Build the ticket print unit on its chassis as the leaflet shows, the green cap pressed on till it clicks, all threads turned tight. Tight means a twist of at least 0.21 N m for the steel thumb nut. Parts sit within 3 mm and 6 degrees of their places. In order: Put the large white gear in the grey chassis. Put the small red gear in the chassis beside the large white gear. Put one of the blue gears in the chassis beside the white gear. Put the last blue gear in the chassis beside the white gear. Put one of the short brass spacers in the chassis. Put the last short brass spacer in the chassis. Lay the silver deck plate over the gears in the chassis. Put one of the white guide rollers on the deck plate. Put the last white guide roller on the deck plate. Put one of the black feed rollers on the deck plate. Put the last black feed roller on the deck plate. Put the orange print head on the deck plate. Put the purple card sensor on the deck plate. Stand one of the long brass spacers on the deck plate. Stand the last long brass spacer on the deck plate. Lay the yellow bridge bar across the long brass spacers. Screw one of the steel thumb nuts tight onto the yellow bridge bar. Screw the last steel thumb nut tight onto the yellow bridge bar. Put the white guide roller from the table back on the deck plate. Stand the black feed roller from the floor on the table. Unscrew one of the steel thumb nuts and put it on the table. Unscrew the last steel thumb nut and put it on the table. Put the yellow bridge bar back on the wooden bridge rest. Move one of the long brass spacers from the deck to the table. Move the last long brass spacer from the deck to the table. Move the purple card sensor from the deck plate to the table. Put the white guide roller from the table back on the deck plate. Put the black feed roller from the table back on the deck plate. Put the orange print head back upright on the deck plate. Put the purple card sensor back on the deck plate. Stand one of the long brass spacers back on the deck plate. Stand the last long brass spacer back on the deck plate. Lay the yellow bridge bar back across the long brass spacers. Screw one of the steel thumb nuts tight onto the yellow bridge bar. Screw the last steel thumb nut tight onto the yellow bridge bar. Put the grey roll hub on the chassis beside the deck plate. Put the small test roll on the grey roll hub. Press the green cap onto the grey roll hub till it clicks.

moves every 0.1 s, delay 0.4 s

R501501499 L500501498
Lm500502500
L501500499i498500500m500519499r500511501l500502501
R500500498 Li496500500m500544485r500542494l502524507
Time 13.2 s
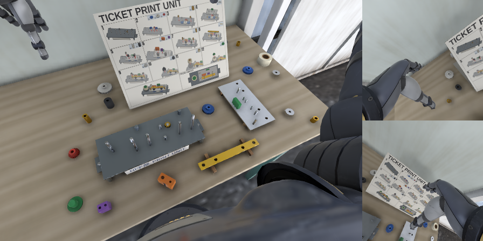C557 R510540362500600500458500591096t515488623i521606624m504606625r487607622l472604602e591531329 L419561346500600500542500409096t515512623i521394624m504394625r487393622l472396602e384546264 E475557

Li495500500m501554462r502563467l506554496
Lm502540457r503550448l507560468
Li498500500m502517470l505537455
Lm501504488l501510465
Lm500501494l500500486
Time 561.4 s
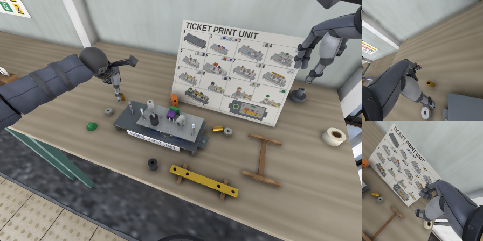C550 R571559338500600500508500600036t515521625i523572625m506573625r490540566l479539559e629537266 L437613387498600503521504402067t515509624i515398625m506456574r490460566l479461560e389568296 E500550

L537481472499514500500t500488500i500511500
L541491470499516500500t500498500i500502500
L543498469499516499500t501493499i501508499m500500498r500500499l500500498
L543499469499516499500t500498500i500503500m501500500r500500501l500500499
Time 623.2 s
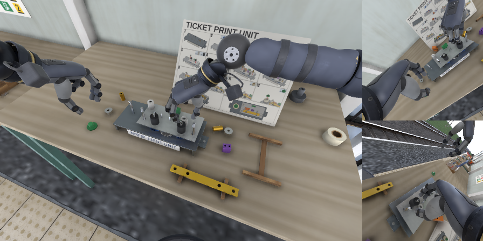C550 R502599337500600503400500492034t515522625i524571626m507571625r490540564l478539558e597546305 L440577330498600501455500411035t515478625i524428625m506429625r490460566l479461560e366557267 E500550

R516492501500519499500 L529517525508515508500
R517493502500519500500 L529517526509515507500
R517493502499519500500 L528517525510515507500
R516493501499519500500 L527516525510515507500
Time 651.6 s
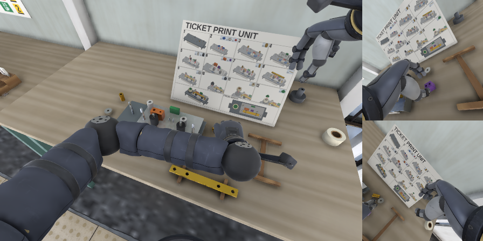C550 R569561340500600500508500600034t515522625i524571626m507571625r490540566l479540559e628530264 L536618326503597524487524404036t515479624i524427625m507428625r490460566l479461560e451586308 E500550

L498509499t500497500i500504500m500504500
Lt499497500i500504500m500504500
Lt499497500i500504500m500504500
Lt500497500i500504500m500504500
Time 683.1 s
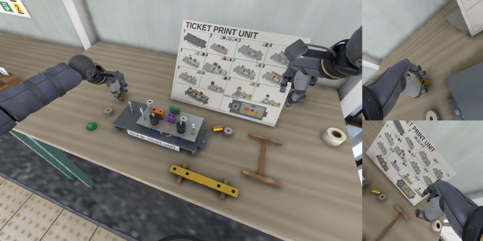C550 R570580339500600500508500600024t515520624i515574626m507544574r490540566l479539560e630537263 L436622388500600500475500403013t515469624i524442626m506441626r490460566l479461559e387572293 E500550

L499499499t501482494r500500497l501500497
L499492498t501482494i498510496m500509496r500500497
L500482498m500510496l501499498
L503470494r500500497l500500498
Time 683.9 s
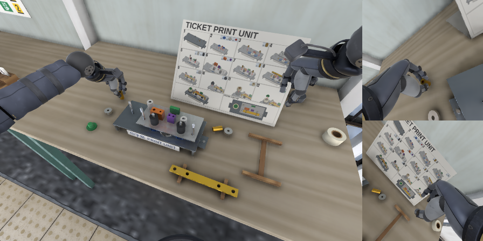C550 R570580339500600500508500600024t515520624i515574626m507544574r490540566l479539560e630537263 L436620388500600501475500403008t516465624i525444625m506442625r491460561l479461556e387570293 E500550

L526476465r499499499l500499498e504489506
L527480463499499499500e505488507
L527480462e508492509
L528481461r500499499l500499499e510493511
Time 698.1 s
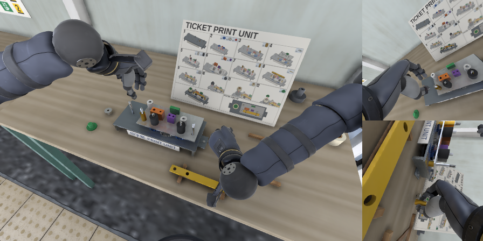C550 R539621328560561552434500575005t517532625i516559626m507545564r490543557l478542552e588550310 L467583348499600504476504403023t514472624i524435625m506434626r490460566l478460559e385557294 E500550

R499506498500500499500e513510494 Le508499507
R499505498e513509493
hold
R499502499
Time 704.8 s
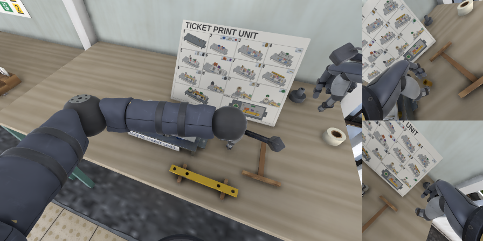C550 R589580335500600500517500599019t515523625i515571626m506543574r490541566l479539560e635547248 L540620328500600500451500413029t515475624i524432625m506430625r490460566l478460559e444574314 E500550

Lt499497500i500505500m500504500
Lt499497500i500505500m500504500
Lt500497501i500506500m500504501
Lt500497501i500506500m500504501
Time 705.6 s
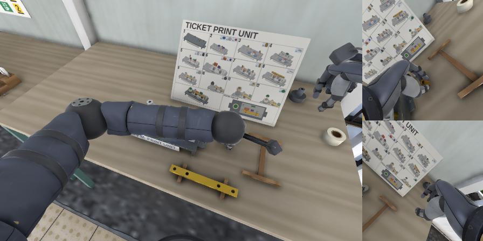C550 R589580335500600500517500599019t515523625i515571626m506543574r490541566l479539560e635546248 L540622328500600500451500413012t515469625i524444626m506440626r490460566l478460559e444576313 E500550

L498491498i498508497m500507496
L497481499m500509496r500500497
L491470500t501485495i499506498r500500497l501499498
L483462501r500500497l500499498
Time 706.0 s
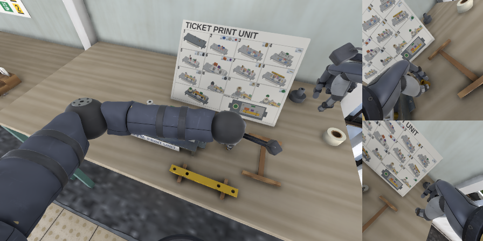C550 R589580335500600500517500599019t515523625i515571626m506543574r490541566l479539560e635546248 L540622328500600500451500413010t515467625i524445626m506441626r490460566l478460559e444576313 E500550

L473460502m499510496r500500497l500500498
L465462504t501483494i498507498m499511495r500500497l500500498e476478503
L459466505t502481493i498507497m499512494l500499498
L457470504i498507497m500513494r500499498l500499498
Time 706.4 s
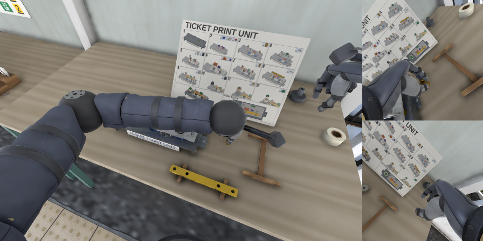C550 R589580335500600500517500599019t515523625i515571626m506543574r490541566l479539560e635546248 L537612329500600500451500413007t515466624i524447625m506440626r490460561l479460555e443571314 E500550

L459477504t502481493l500499498
L464483504500499500500
L474493502t501481493r499499499
L484502500
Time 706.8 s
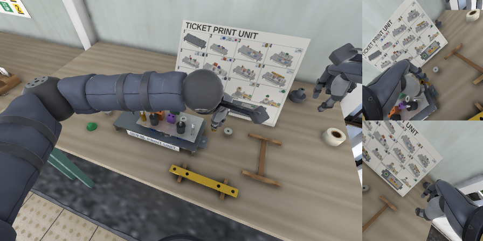C550 R589580335500600500517500599019t515523625i515571626m506543574r490541566l479539560e635547248 L523597331501600500451501413005t515465624i524449625m505440626r491460558l479459553e430563315 E500550

L492505500
Lr500498499
hold
hold
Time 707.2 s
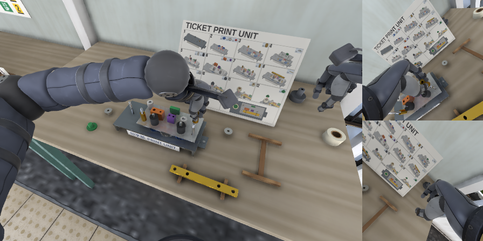C550 R589580335500600500517500599019t515523625i515571626m506543574r490541566l479539560e635547248 L510591332501600500452501412005t515465624i524449625m506440626r490459557l478458551e416560312 E500550

L500501497502500501500
L501502496504500500500
L501504496504500500500
L499506497503500500500
L499506498
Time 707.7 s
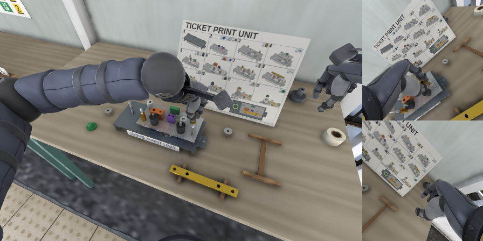C550 R589580335500600500517500598019t515523625i515571626m506543574r490541566l479539560e635547248 L508592333500600500452500412005t515465624i524449625m506440626r490457556l478458551e414561311 E500550

L499507499
L499508499
L499510499e506501502
L499515498i499505498m499514493
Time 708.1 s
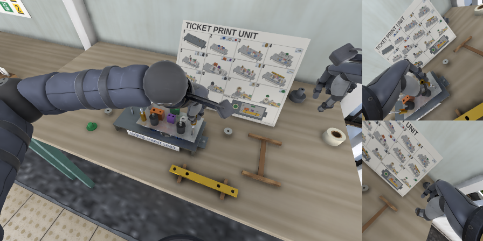C550 R589580335500600500517500599019t515523625i515571626m506543574r490541566l479539560e635547248 L509593332500600505452505412005t515465624i524449625m506440626r490457556l478458551e415561312 E500550

L498521498
L498523499
L498521499t500487496i499502499m501511495
L499516499
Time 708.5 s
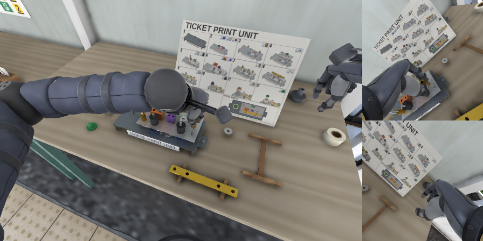C550 R589580335500600500517500599019t515523625i515571626m506543574r490541566l479539560e635547248 L509597332500600505452505412005t515465624i524449625m506440626r490457556l478458551e415563311 E500550

L499511498
L499505498
hold
L499501499t500486495m499512494
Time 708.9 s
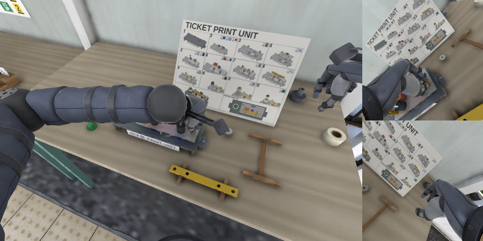C550 R589580335500600500517500599019t515523625i515571626m506543574r490541566l479539560e635546248 L509605332500600505452505412005t515465624i524449625m505440626r490457556l478458551e414567310 E500550

Lt500487496i499502500
Lt500490497i499501500m499509496
Lt500497499i500501500m500503499
Lt500501500i500499499m501499500
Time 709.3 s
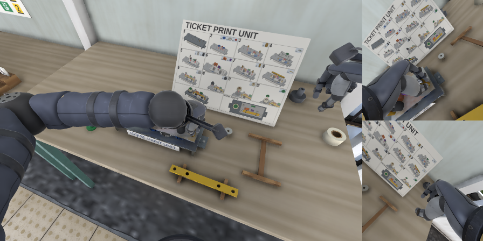C550 R589580335500600500517500599019t515523625i515571626m506543574r490541566l479539560e635546248 L509608332500600506452505412006t515465624i524449625m507440626r490457556l478458551e414569310 E500550

Lt500502500i500498499m501498500
Lt500503500i500496500m500497500
L499500499t500504500i500495501m500496500
Lt500506500i500488501m500494500r500502504l500502504
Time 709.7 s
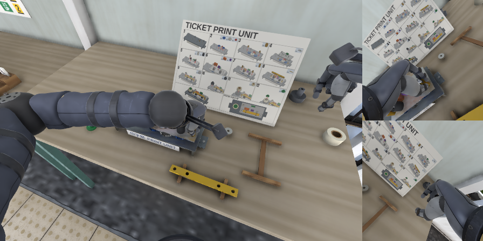C550 R589580335500600500517500599019t515523625i515571626m506543574r490541566l479539560e635547248 L509608332500600505452505412007t515465624i524448625m506440626r490457556l478458551e414569310 E500550

Lt500504500m500497499r500501504l500501503
Lm500500499r500502507l501502506
hold
Lr500500503l500500503
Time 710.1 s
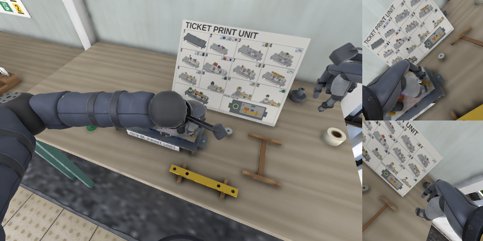C550 R589580335500600500517500598019t515523625i515571626m506543574r490541566l479539560e635547248 L509608332500600505452505412014t515469624i524445625m507436626r490457556l478458551e414569310 E500550

L498499498t501503500i500496500m500497500r500500502l500500502
L498491498t501509500i500491500m500491500r500500502l500500502
L499481499
L500468497t500505500r500500501
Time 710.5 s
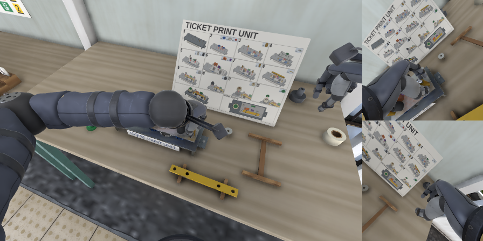C550 R589580335500600500517500599019t515523625i515571626m506543574r490541566l479539560e635546248 L509608332500600505452505412024t514473624i524435625m507434625r490459563l479461557e414569310 E500550

L500463493e512478507
L502481479499498500500e516486507
L505506464498497500500e523502506
L507524458498496500500e526515505
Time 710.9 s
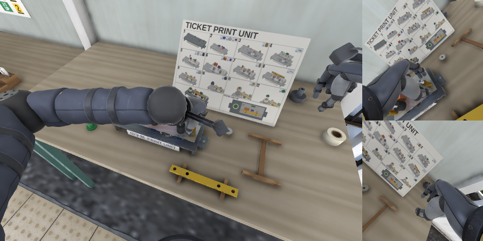C550 R589580335500600500517500599019t515523625i515571626m506543574r490541566l479539560e635546248 L509605332500600506452505412035t515478624i524428625m507428625r490459565l479461559e414567310 E500550

L507531459498495500500e527519504
L506535460498495500500
L505535462498496500500
L504531468498497500500
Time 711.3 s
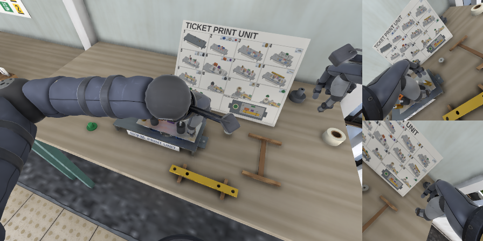C550 R589580335500600500517500599019t515523625i515571626m506543574r490541566l479539560e635547248 L510596324500600504454504411041t515481624i524426625m507425625r490459566l479461559e418562313 E500550

L503528475498498500500
L502523484
L500518491500499500500
L499511496
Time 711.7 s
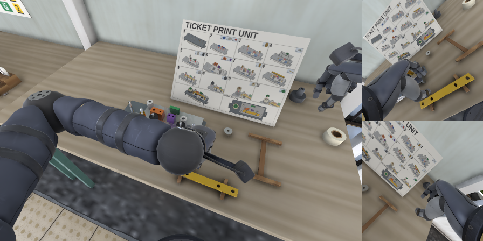C550 R589580335500600500517500599019t515523625i515571626m506543574r490541566l479539560e635546248 L514610307500600502460501408041t515481624i524426625m507425625r490459566l479461560e427572313 E500550

hold
hold
hold
L498506499t500494500i500505500m500505500e502498501
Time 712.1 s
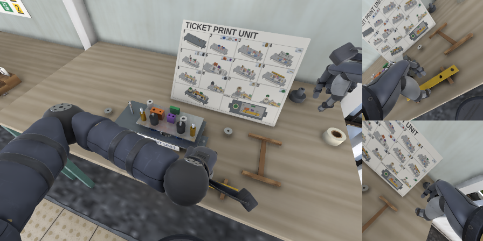C550 R589580335500600500517500599019t515523625i515571626m506543574r490541566l479539560e635546248 L515619300500600500462500407041t515481624i524426625m507425625r490459566l479461560e431579311 E500550

L498511498
L498512498t500495500i500505500m500505500
L499511498t500496500i500505500m500505500
L499507499t500496500i500505500m500505500
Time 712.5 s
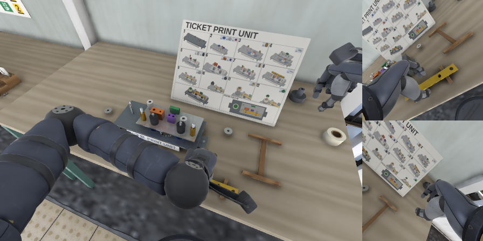C550 R589580335500600500517500599019t515523625i515571626m506543574r490541566l479539560e635546248 L515620300500600500463500407041t515481624i524426625m507425625r490459566l479461560e431580311 E500550

Lt500496500i500506500m500505500
Lt500496500i500506500m500505500
Lt500496500i500506500m500505500
Lt499500500i500501500m500505500
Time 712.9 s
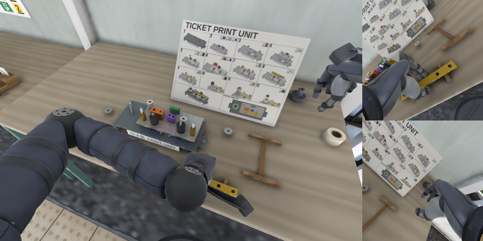C550 R589580335500600500517500599019t515523625i515571626m506543574r490541566l479539560e635546248 L515625299500600500463500407027t515474624i524433626m507432625r490459566l479461560e431581310 E500550

Lt500495499i499503499m499501499
Lt501488497i499506498m499503498r500500498l500500498
Lt502482494i498508497m499506497r500500497l501500497
Lt502482494i498509497m500507497
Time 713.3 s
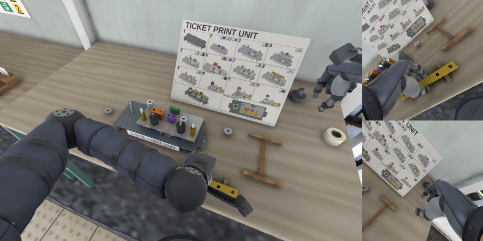C550 R589580335500600500517500599019t515523625i515571626m506543574r490541566l479539560e635546248 L515625300500600500463500407019t515472625i524438626m507437626r490459566l479461560e431582310 E500550

Lt502482495i498510497m500508497r500500497l501499497
Lt501483495r500500497
L499499499l500500498
L498490499r500500497l500500498
L497478501
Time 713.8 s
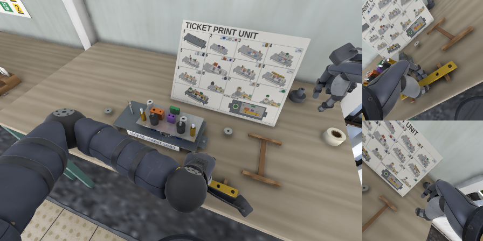C550 R589580335500600500517500599019t515523625i515571626m506543574r490541566l479539560e635547248 L515625299500600500463500407017t515470624i523438626m506437625r490459563l479461557e431582310 E500550

L493466508t502483495r500499497l500499498e498478507
L488459517e489473507
L481460527e476472504
L475467535r499499499l500499499e468476499
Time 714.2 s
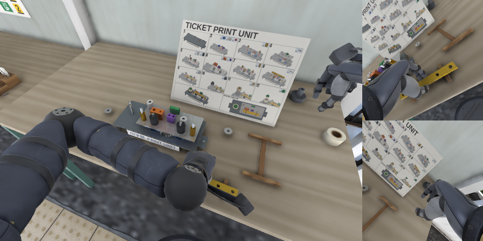C550 R589580335500600500517500599019t515523625i515571626m506543574r490541566l479539560e635547248 L515622300500600500463500407017t515470624i523438626m506438625r490459559l479460554e431581310 E500550

L471473541e463478495
L470477543
L470478544500499500500
L471481543
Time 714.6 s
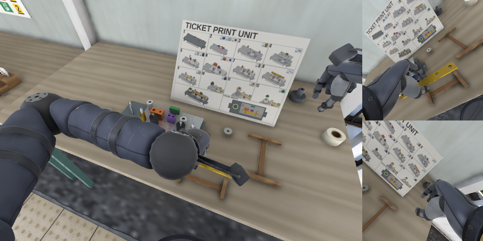C550 R589580335500600500517500599019t515523625i515571626m506543574r490541566l479539560e635547248 L509606309500600500462500407017t515470624i523438626m506438625r490459557l479459552e424571312 E500550

L473487540
L476495535
L483506523
L490513511
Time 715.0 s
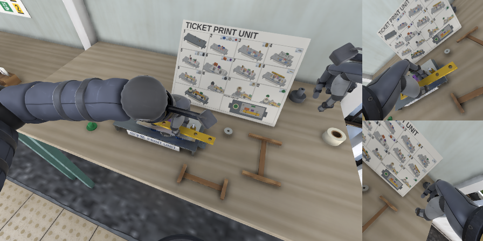C550 R589580335500600500517500599019t515523625i515571626m506543574r490541566l479539560e635547248 L498597325500600500463500407017t515470624i523438626m506438625r490458556l478458551e407563308 E500550

L496511503
hold
hold
hold
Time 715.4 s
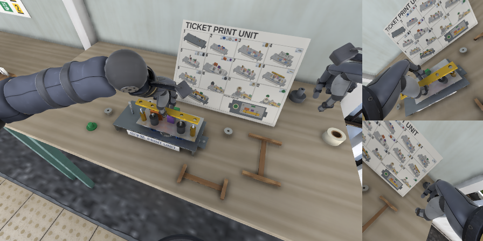C550 R589580335500600500517500599019t515523625i515571626m506543574r490541566l479539560e635547248 L489594340500600499463499407017t515470624i523438626m506438625r490458556l478458551e398562304 E500550

L499502497502498499500
L499504497502496498500
L499506497e507502504
L499508498501499499500e508502504
L499508499e507502504
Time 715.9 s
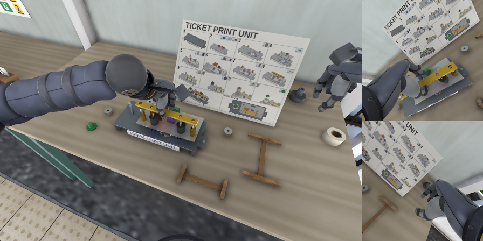C550 R589580335500600500517500598019t515523625i515571626m506543574r490541566l479539560e635547248 L488597341500600500463500407017t515470624i523438626m506438625r490458556l478458551e397563303 E500550

L499507499
L499506499
L499507498
L499507498
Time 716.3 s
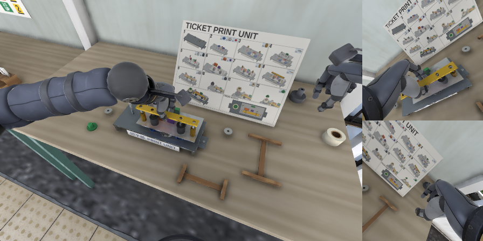C550 R589580335500600500517500599019t515523625i515571626m506543574r490541566l479539560e635547248 L488599341502600502467502406017t515470624i523438626m506438625r490458556l478458551e397565303 E500550

L499508499
L499508499
L499508499
L499505498
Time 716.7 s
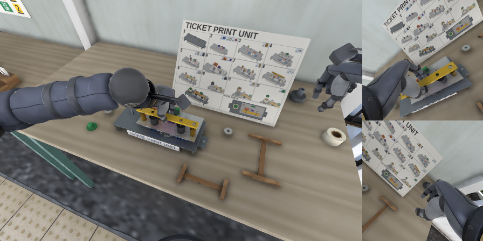C550 R589580335500600500517500599019t515523625i515571626m506543574r490541566l479539560e635547248 L488602341502600502467503406017t515470624i523438626m506438625r490458556l478458551e397566302 E500550

hold
hold
Lt501491498i500505499m500504499
L499500499t500501500i500501500m500501500
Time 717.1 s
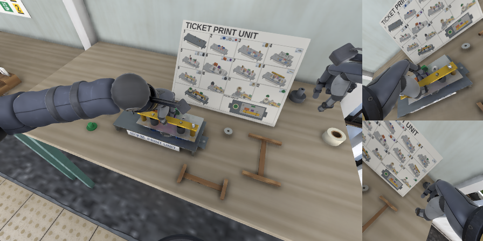C550 R589580335500600500517500599019t515523625i515571626m506543574r490541566l479539560e635547248 L488605341502600502467503406017t515470624i523438626m506438625r490458556l478458551e397568302 E500550

Lt500501500i500499500m500499500
Lt500502500i499497500m500497500
Lt500503500i500496500m500496500
Lt500505500i500493500m500495500r500500502l500501501
Lt500503500r500500504l500502504
Li500497500r500501503l500501503
L499499499t501502500i500498499m500497500r500502506l501502503
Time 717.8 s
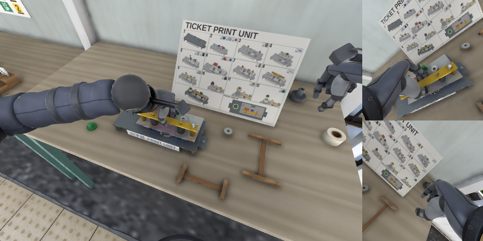C550 R589580335500600500517500599019t515523625i515571626m506543574r490541566l479539560e635547248 L488605341502600502467503406021t514472625i523437626m507436625r490458556l478458551e397568302 E500550

L499491499t501509500i500491499m500490500r500501505l501502503
L497481499r500501505l501501503
L492470502500499500500i500494500r500500502
L483465506r500500501l500500501
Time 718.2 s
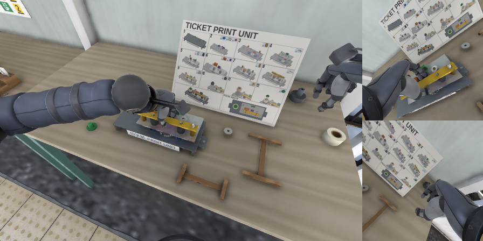C550 R589580335500600500517500599019t515523625i515571626m506543574r490541566l479539560e635547248 L488605341502600502467503406030t514476624i524430626m507431625r490458559l478460554e397568302 E500550

L470472512l500500501
L458486518499499500500e480489487
L453500521499498500500l501499501
L452510521500498501500
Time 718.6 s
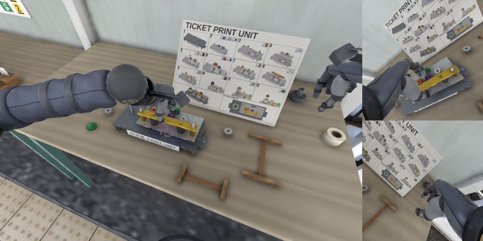C550 R589580335500600500517500599019t515523625i515571626m506543574r490541566l479539560e635547248 L487598341502600502467503406048t515484624i524422625m507422626r490460565l479462558e396564302 E500550

L453514521500498501500
L453514521500498500500
L453514520500498500500
L453515520500497500500
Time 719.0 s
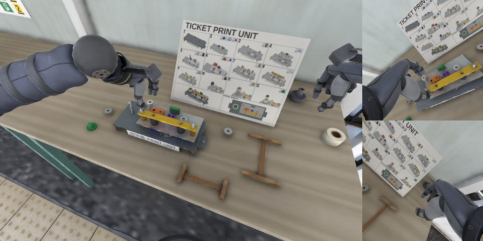C550 R589580335500600500517500599019t515523625i515571626m506543574r490541566l479539560e635547248 L474590347502600501468502405049t515485624i524421625m507421626r490460566l478462559e386560295 E500550

L454517520
L455520520500498500500e497501496
L461525517500498501500
L468530514
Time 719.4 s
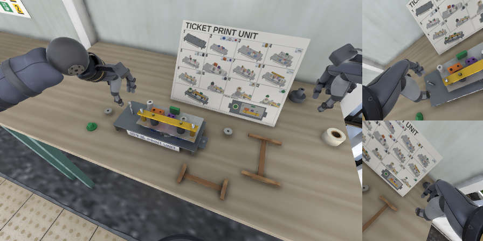C550 R589580335500600500517500599019t515523625i515571626m506543574r490541566l479539560e635547248 L452596358501600501471501404049t515485624i524421625m507421626r490460566l479461559e377562285 E500550

L477536509500499500500
L485538505
L492531501
L497522500
